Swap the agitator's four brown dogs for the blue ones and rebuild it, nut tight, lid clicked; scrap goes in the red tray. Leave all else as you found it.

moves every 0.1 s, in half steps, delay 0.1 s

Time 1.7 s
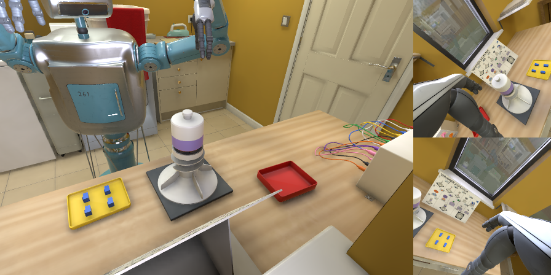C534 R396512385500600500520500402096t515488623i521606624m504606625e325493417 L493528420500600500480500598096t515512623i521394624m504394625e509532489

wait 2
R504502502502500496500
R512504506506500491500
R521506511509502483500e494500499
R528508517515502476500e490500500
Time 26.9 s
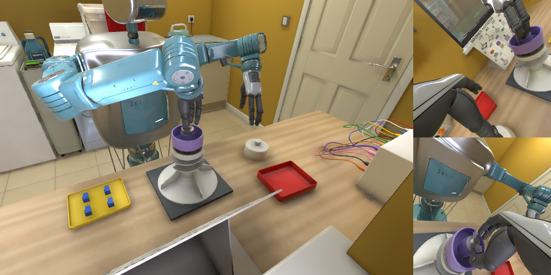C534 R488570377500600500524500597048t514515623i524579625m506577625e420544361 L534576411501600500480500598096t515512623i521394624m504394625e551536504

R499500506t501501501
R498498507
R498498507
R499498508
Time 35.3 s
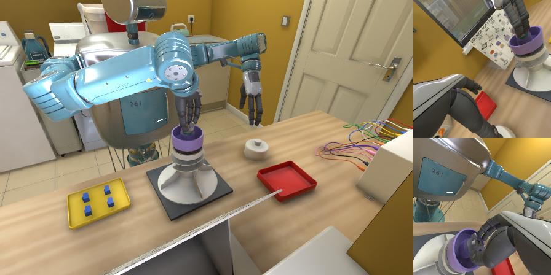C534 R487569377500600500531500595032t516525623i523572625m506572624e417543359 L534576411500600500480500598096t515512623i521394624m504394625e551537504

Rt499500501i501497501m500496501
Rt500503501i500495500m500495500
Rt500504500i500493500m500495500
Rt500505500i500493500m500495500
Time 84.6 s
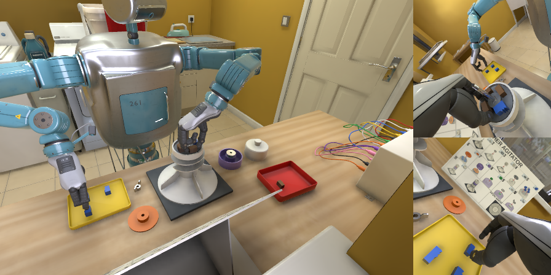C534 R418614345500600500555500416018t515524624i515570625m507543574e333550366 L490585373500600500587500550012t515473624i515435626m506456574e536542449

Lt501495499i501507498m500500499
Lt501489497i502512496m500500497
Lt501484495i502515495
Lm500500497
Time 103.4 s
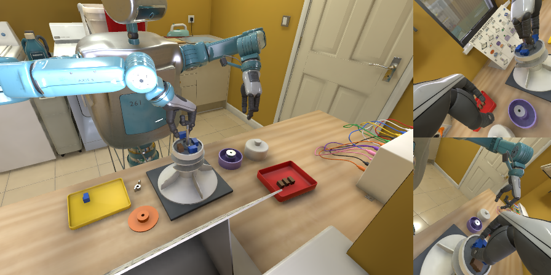C534 R482580382500600500584499554010t516529624i515563625m507545563e393535352 L534576412500600500480500598018t515476624i515430625m507457574e550532506

hold
R501504502498502501500
R504508505498504501500
R504512505500504500500
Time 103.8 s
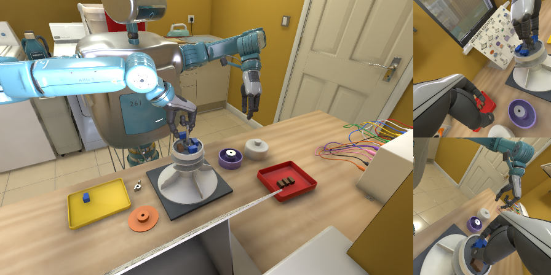C534 R482580383500600500585500553010t516529624i515563625m507545563e393535352 L534576412500600500480500598018t515476624i515430625m507457574e550532506

R502514503
R500514500500502500500
R500512500
hold
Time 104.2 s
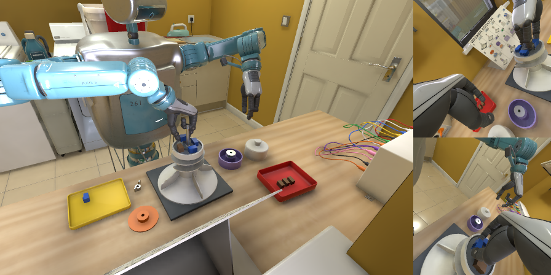C534 R482583383500600500586500552010t516529624i515563625m507545563e394535352 L534576412500600500480500598018t515476624i515430625m507457574e550532506

R500504500
hold
Rt500516495i502486496
hold
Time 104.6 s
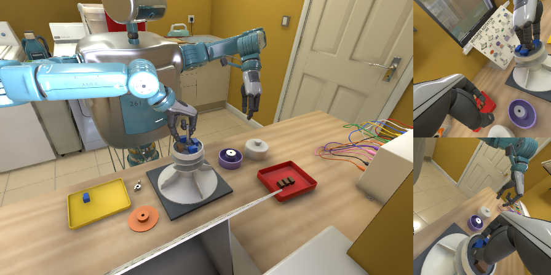C534 R482584383500600500586500552010t516529624i515563625m507545563e394536352 L534576412500600500480500598018t515476624i515430625m507457574e550532506

R501504502
R503508500
R502512499
R500512500
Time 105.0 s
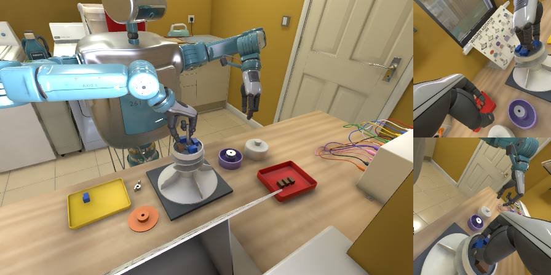C534 R482584383500600500586500552010t515529624i515562625m507545563e394536352 L534576412500600500480500598018t515476624i515430625m507457574e550532506

hold
hold
hold
hold
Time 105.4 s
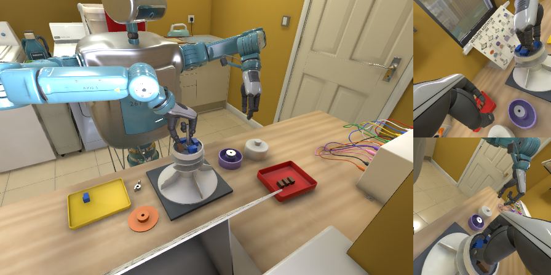C534 R482586383500600500586500552010t515529624i515563625m507545563e394537352 L534576412500600500480500598018t515476624i515430625m507457574e550532506

hold
hold
hold
Rt501508498i501493498
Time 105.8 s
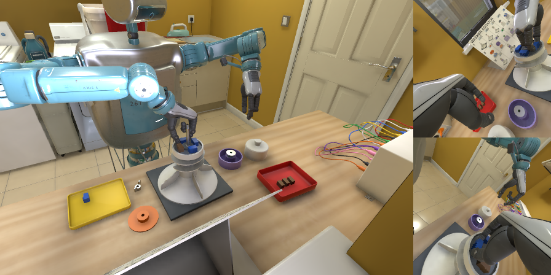C534 R482586383500600500586500552010t515529624i515563625m507545563e393537352 L534576412500600500480500598018t515476624i515430625m507457574e550532506

Rt499500500i500499500
Rt500499500i500501500
Rt500499500i500502500
Rt500499500i500502500
Rt500498500i500503500
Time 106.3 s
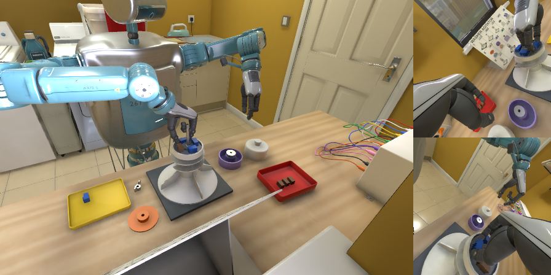C534 R482586383500600500586500552014t515526624i515565625m507545563e394537352 L534576412500600500480500598018t515476624i515430625m507457574e550532506

Rt500496500i500504500
Ri500503500
Rt500499500i500503500m500499504
Rm500500506
R500494500m500500506 L496498498
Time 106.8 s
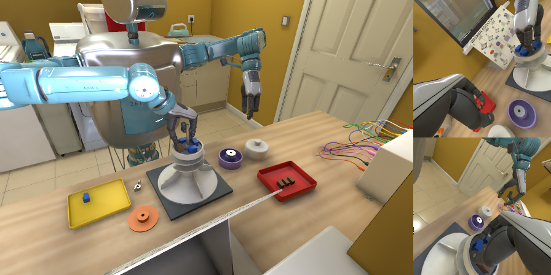C534 R482586383500600500586500552018t515524624i515569625m507544565e394537352 L534576412500600500480500598018t515476624i515430625m507457574e550532506

R500484500m500500506 L488494491
R497470500500502500500m500499505 L473488481
R493460500500504500500 L457480470e494468462
R483460498500514500500 L441474459e488456444
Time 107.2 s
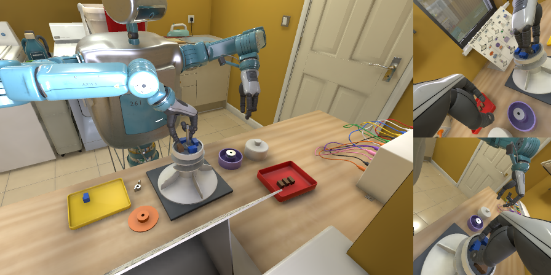C534 R482582383500600500586500551018t515524624i515570625m507544571e393535352 L531574410500600500480500598018t515476624i515430625m507457574e549531503

R468472494500532500500m500500502 L428468449
R455484487500546500500e435458507 L420466445
R447492480500556500500e429462509 L419466443
R445498471500558500500e433472511 L422468444
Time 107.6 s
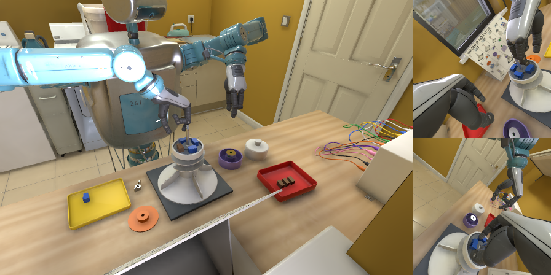C534 R476576382500600500595500532018t515524624i515570625m507543574e385528353 L517568399500600500480500598018t515476624i515430625m507457574e546521489

R447508460500556500500e433486508 L421470442
R445518454500552500500e439494509 L421476442500494500500
R439530459500548500500 L424482442500484500500
R432538464500544500500 L426490446498474501500
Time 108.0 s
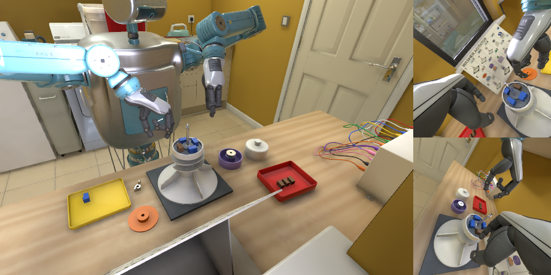C534 R464578374500600500600500491018t515524624i515570625m507543574e370525355 L500562387500600500479500598018t515476624i515430625m507457574e536512471

R430544468500540500500 L431496452497466500500e424466430
R429550473500538500500 L441508462499466498500e427472440
R427552477500536500500 L455526471500474500500e444490450
R426554478504534505500 L474550482500484500500e468506461
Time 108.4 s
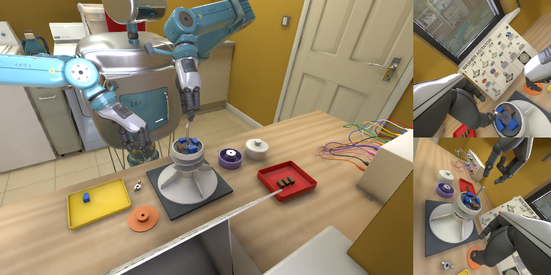C534 R449587367501600500592499461018t515524624i515570625m507543574e356530356 L485561377500600500457500591018t515476624i515430625m507457574e521506456

R427554477509534508500 L488576491500492500500
R428554474513534510500 L496586498
R428554474516534511500 L500582500
R426554476516532511500 L500562500
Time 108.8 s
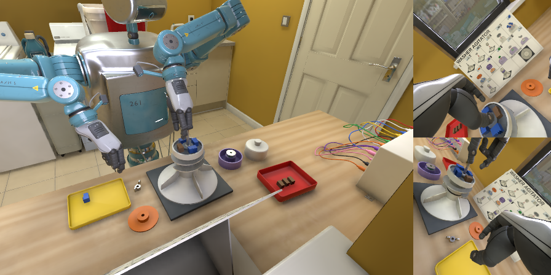C534 R433598362497600506579506439018t515524624i515570625m507543574e343539360 L481575374500600500450500587018t515476624i515430625m507457574e517509448

R426554476512532509500 L498540501e500512490
R430552478509532506500 L501524502t500496500i500505500
R438544482505528504500 L500508500
R452534486502522503500 L500502500500498500500t500496500i500505500
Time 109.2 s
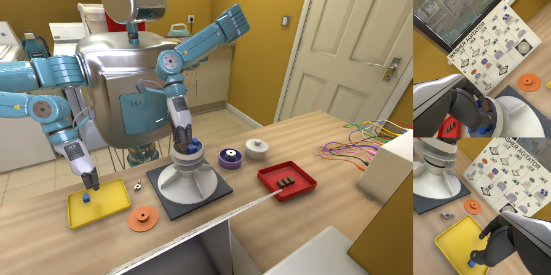C534 R418610357494598517562517423018t515524624i515570625m507543574e332548366 L481585374500600500451500587017t515475624i515431625m507457574e518513445

R468522491501514502500 Lt500496500i500505500
R484512495501508502500 Li500501500
R493506498 Lt500501500i500502499
Lt500495499i501508498
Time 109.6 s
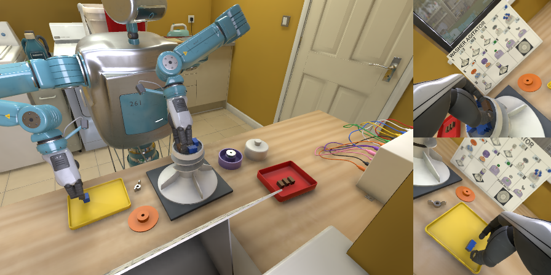C534 R410615355495598519552519417018t515524624i515570625m507543574e327552371 L481585374500600500450500587011t515471624i515435626m507457574e518513445

Lt501489497i502514496m500500497
Lt501485496i502517495
Lm500500497
Lt501485496m500500497
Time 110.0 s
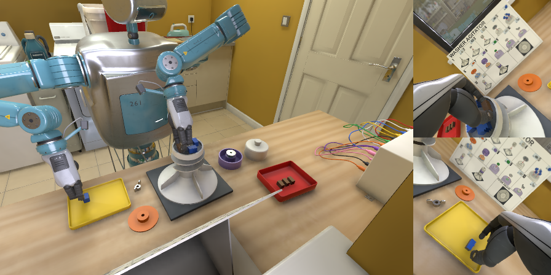C534 R410616355495598519551519416018t515524624i515570625m507543574e327552371 L481586374500600500450500587009t516471624i515437625m507456572e518513445

Lm500500497
Lm500500497
R501502502 L500494500m500500497
R504508502498502501500 L500482500
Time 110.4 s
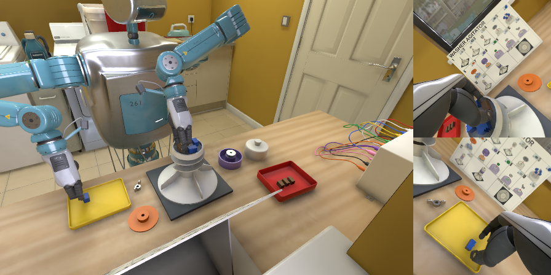C534 R410616355495598519552519416018t515524624i515570625m507543574e327552371 L481585374500600500450500587009t516470624i515437625m507456568e518513445

R508518504 L501464502m500500497
R508530504497502500500 L500446500
R505532504 L500436500m500500497
R501524502497500500500 L500430500e495470524
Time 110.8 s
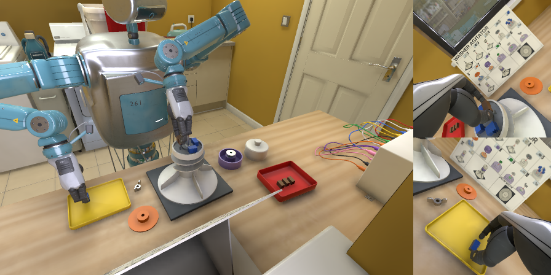C534 R411620356495598518550518416018t515524624i515570625m507543574e329552369 L481577374500600500450500587009t515470624i515437625m507456565e518511447

R501514502497500500500t500505500i500495500 L508432504500502500500e497472525
L516436511m500499499
Rt500505500i500495500 L534454522500506500500
Rt500504500i500495500 L557474535500510500500
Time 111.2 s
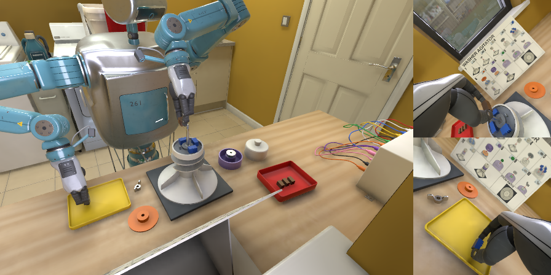C534 R412623356495599516550517415012t515528624i515566626m507543574e330552368 L483563376500600500451500587009t515470624i515437625m507456563e518505453

Rt500502499i500497499 L579498541500512500500
Rt501507498i501492498m500500498 L589520535500510500500e564524562
Rt501513496i502487496m500500497 L595538523
Rt501515496i502485496 L594548511
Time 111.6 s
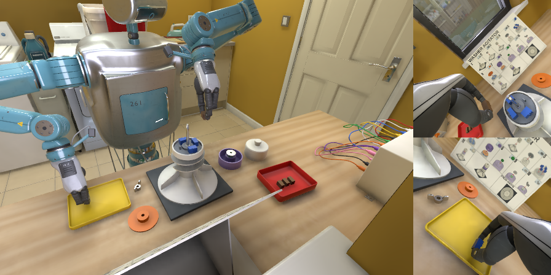C534 R412623356495599517550517415010t515529624i515564625m507543574e330552368 L500564383500600499458501591009t515470624i515437625m507455563e530508465

Rt501515496m500500497 L594554504
Rm500500497 L594554501
R499496498m500500497 L594554501e533540530
R499486498501500502500m500500497 L592554503e528538527
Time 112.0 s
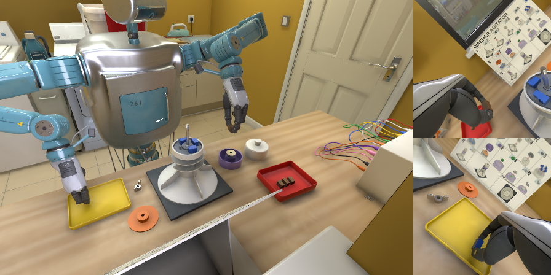C534 R411623356495598517550517415009t515530624i515563625m507543569e330552368 L523576385500600500458500591009t515470624i515437625m507455563e542520474

R506466501504500502500 L592554503e527542525
R515444504505500504500m500500497 L592554503e522540519
R534434509504500505500e537478472 L592554503e519536515
R561434517498500507500m500500497e570462450 L592554503
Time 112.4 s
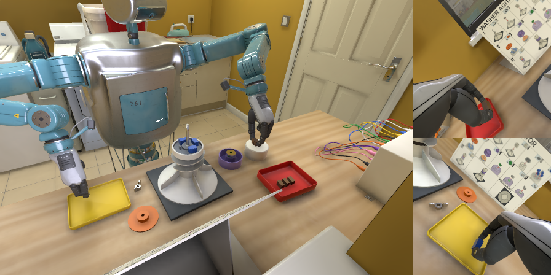C534 R413614357493598519550520416009t515530624i515564625m507544567e331550367 L541587385500600500458500591009t515470624i515437625m507455563e546527478

R578438524492498506500 L594554501
R585438526486498501500 L594554501
R583438527481500495500i503486495m500501498 L592552503
R582440528482500489500 L592552503
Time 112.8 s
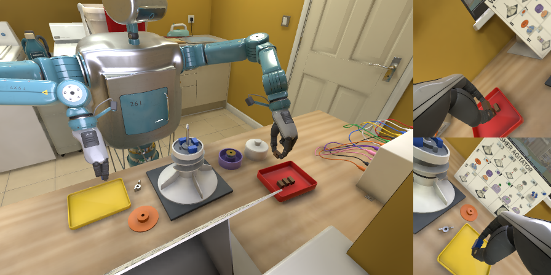C534 R430600361491599512550515415009t515530624i515564625m507544564e349541357 L561598385499600500458500591009t515470624i515437625m507455563e549535479

R582440528483500488500e589448485 L587556502
R582440526489500488500e590448497 L574562499
R584440524492500493500e590450502 L553566497
R587444525498500497500e593454510 L529568495
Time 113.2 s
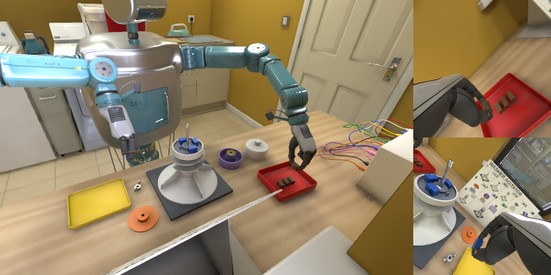C534 R448587367499600501551501414009t515530624i516563625m507545563e369530353 L578611386499600500458500591009t515470624i515437625m507455563e550545476

R591452524 L514558495
R595466523 L505542496
R593484520 L500524497t500492498i501508498
R585500516499502498500 Lt500499500i500501500
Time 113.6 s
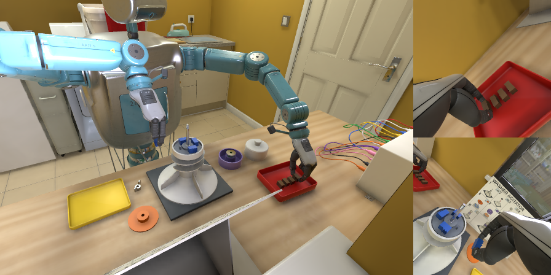C534 R468578372499600500550501414009t515530624i516563625m507545563e390522356 L581622385500600500458500591009t515470624i515437625m507455563e549552472

R567508509t503515496 Lt500501500i500499500
R545508506e538502511 L499500498500502500500t500502500i500499500
R522504503e519498508 Lt500502500i500498500
R508500501e504498502 Lt500503500i500497500
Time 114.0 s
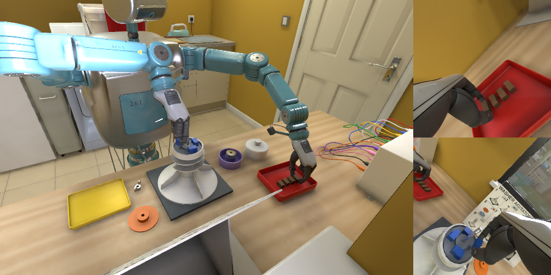C534 R481580374499600500550500413009t516530624i516564625m507545563e404522360 L581623385500600500459500591013t515473625i515435626m507455563e549553472

L500494503t500504500i500496500m500501504
R500500500 L500484503t500503500m500501506
L496468505e503476510
L492448509m499500506e505464519
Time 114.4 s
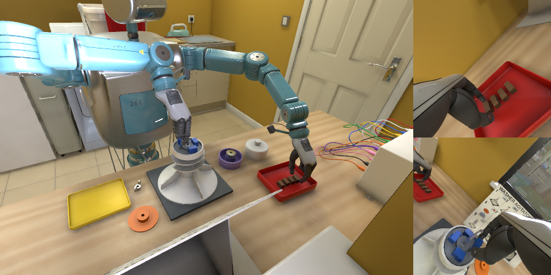C534 R481580374500600500550500413009t516530624i516564625m507545563e405522360 L581619385500600500459500591018t515476624i515431626m507456568e550550473

L476436518500502500500m499500503e507458535
L456434528500506500500e507456550
L438438534500510500500m500500502
L431442538501510502500
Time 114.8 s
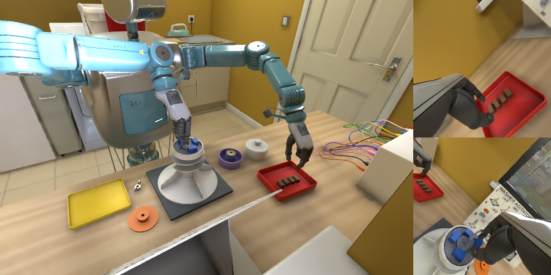C534 R481580374500600500550500413009t516530624i516564625m507545563e405522360 L574607390500600499461501592018t515476624i515430626m506456571e551543480

L427444540501510502500m500500502
L426444541501510502500m500500502
Re500500500 L426444541501510502500m500500502e497474550
L427444540501512502500e494474545
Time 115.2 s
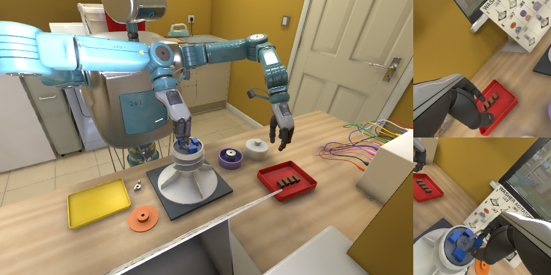C534 R481580374500600500550500413009t516530624i516564625m507545563e405522360 L559595398500600500468501595018t515476624i515430626m506457573e551537492

L427444540501512502500
L427444540501510502500
L431446538501510502500
L438454534501508502500
